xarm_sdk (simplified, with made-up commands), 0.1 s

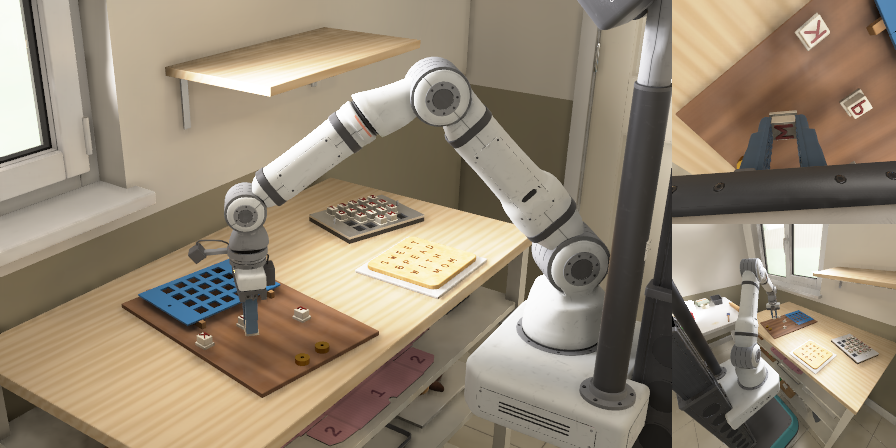R 504 371 68, 1 0 -100, 74 -67 1, 22. Base. Camera -370 1370 834, 52 -76 -40, -82 -57 0
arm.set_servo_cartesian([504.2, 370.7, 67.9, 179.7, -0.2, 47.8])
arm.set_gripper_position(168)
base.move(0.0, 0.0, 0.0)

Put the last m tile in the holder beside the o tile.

arm.set_servo_cartesian([516.2, 314.9, 76.2, 179.6, -0.7, 32.9])
arm.set_gripper_position(0)
